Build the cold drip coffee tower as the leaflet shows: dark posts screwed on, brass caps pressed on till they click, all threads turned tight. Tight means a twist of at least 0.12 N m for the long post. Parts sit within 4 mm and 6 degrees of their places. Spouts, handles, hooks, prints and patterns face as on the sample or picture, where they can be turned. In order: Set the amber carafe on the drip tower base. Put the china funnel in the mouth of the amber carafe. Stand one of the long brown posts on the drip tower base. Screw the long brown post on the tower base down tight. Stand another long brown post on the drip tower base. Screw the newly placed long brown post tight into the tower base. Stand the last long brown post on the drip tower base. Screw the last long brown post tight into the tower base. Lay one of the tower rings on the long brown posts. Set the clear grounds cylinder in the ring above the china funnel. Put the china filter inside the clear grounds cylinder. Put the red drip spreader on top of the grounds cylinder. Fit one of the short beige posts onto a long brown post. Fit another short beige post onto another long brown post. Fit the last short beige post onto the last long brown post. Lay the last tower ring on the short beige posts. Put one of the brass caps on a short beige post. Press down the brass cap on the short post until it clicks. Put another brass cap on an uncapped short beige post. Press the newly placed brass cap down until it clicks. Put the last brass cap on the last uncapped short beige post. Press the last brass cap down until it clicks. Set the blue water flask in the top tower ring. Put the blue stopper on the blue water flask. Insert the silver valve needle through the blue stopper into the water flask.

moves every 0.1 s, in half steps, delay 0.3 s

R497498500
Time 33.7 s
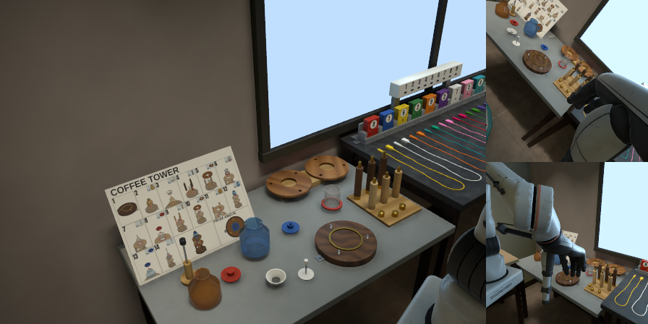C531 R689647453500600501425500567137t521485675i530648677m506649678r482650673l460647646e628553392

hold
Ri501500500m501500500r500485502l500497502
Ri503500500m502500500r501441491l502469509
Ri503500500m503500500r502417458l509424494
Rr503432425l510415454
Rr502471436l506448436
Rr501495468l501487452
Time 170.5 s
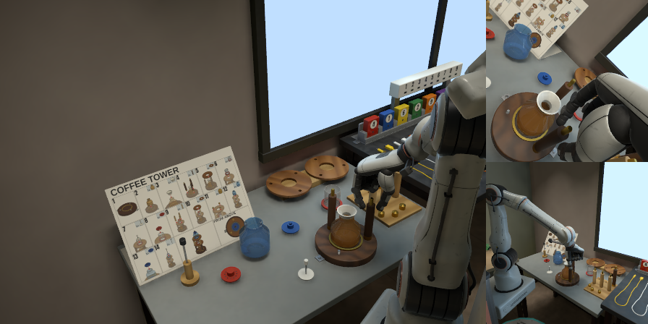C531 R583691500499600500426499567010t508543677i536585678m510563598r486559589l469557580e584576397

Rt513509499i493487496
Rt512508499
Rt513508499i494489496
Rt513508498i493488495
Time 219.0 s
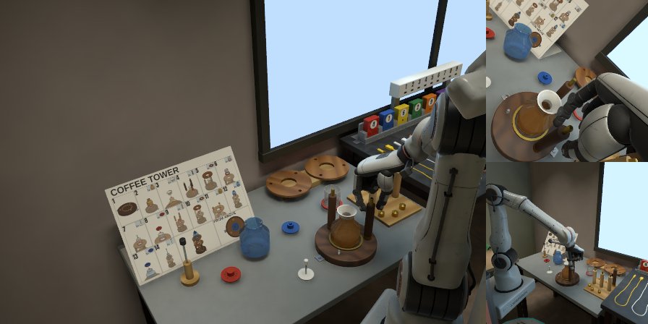C531 R583692500499600500426499567003t503548677i540580678m509563599r486558589l469558580e584576398

Rt513507499
Rt514507498i494488494
Rt515508498i494488494
Rt515509497i493488494
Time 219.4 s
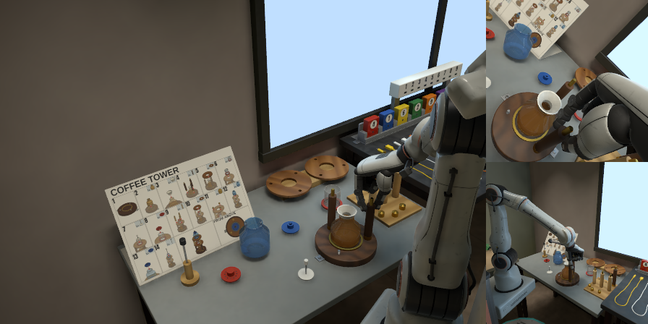C531 R583692500498600500426499567000t506552677i537578679m509563599r486558589l469558580e584576398

Rt516509497i493487494
Ri495486494
Rt515510497i497486495
Rt514510497i499487495
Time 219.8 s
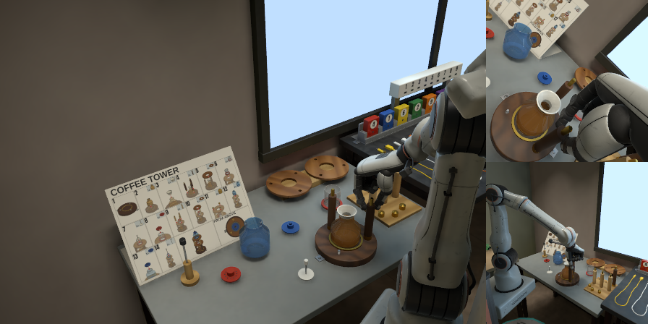C531 R583692501499600500426499567000t509551676i531581678m509563599r486558589l469558580e585576398

Rt508491501i498504500
Rt507488502i499508501
Rt505489502i501507501
Rt496497500i507502500
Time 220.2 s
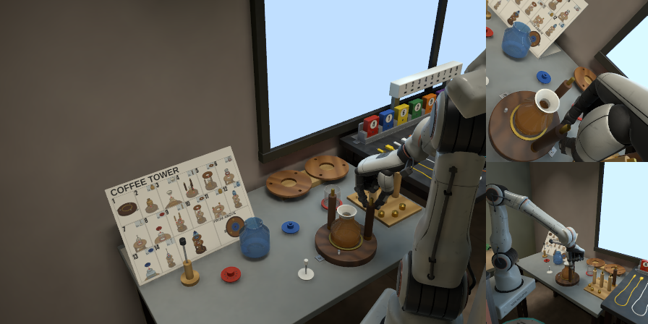C531 R584692501499600500426499567000t513552675i523580677m509563599r486558589l469558580e585576398

Rt488503500i513497500
Rt485508500i514493500
Rt489509500i509492499
Rt498510500i501490499
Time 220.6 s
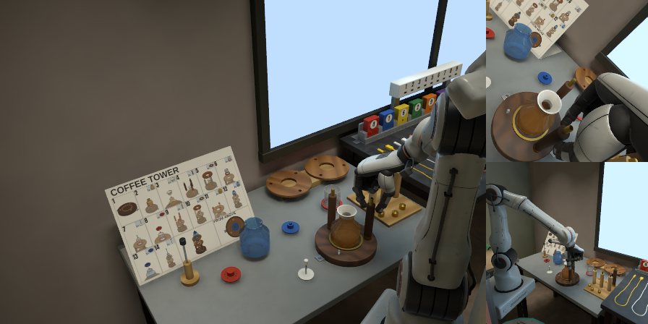C531 R583692500499600500426499567014t518540677i525587678m509563599r486558589l469558580e584576397

Rt508513499i495487497
Rt512514498i492484495
Rt513507500i494488496
Rt513507499i494488495
